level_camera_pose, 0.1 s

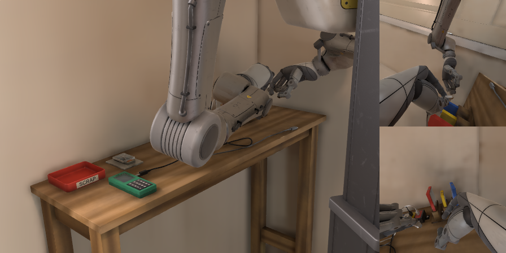R 249 347 1317, -66 67 -35, -45 2 89, 12, tips 16 31 122, 18 71 124, 7 47 80, -11 44 71. L 195 319 1265, 9 58 81, -67 64 -38, 0, tips 17 -43 133, 18 -59 134, 7 -48 68, -11 -46 60. Base. Camera 449, -1 31 95, 100 4 0
R562587579434567465455502589012t500500500i500500500m500500500r500500500 L549580566509558581433564462000t500500500i500500500m500500500r500500500 B500500500

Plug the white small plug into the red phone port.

R564589587445579472456501590012i500499500 L547575570499566575429552453000t504468483i506532481m500501500r500501501
